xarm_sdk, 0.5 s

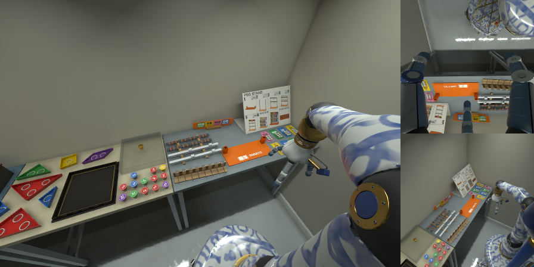R 396 -81 270, 0 0 -100, 0 100 0, 142, tips 0 -82 147, 71 41 147, -71 41 147. Base. Head 12 43. Camera 21 169 746, 72 16 -68, 21 -98 0
arm.set_servo_cartesian([395.8, -81.4, 269.9, 180.0, 0.0, -180.0])
arm.set_gripper_position(850)
arm.move_thumb(0.0, -81.8, 146.7)
arm.move_index(70.7, 40.8, 146.8)
arm.move_middle(-70.7, 40.8, 146.8)
base.move(0.0, 0.0, 0.0)
head.move(12.4, 42.7)

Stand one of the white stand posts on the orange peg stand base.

base.move(8.9, 7.0, 2.6)
